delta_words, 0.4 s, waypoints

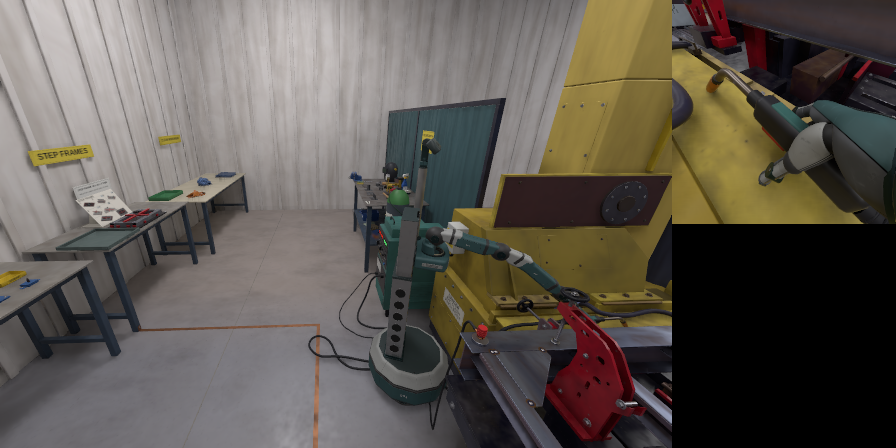R 1338 1027 1112, 46 82 33, 39 14 -91, 47, tips 15 6 127, 30 97 125, 5 40 101. Base. Camera 1804, 0 37 93, 100 0 0

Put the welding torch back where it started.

R left 4 up 1 away 13 ccw 1 close 3t500501500i500500500m500497496 B500500500
